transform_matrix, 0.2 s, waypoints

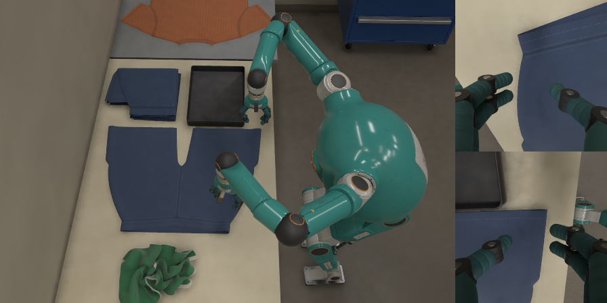R 388 -200 91, -1 -1 -100, -100 0 1, 44, tips 0 -31 146, 12 30 147, -12 30 147. L 495 193 127, -1 0 -100, 92 -38 -1, 43, tips 0 31 146, 12 -29 147, -12 -29 147. Base. Camera 491 1074 1651, 0 -58 -81, -100 0 0
right matrix: -0.001 -1.000 -0.009 0.388 -1.000 0.001 -0.007 -0.200 0.007 0.009 -1.000 0.091; gripper: 0.044; thumb: 0.000 -0.031 0.146; index: 0.012 0.030 0.147; middle: -0.012 0.030 0.147
left matrix: 0.382 0.924 -0.009 0.495 0.924 -0.382 0.003 0.193 0.000 -0.009 -1.000 0.127; gripper: 0.043; thumb: 0.000 0.031 0.146; index: 0.012 -0.029 0.147; middle: -0.012 -0.029 0.147
base: 0.000 0.000 0.000

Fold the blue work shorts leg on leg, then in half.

right matrix: -0.001 -1.000 -0.008 0.388 -1.000 0.001 -0.007 -0.199 0.007 0.008 -1.000 0.084; gripper: 0.045; thumb: 0.000 -0.032 0.146; index: 0.012 0.031 0.147; middle: -0.012 0.031 0.147
left matrix: 0.258 0.966 -0.001 0.502 0.966 -0.258 0.006 0.204 0.006 -0.003 -1.000 0.110; gripper: 0.044; index: 0.012 -0.031 0.147; middle: -0.012 -0.030 0.147
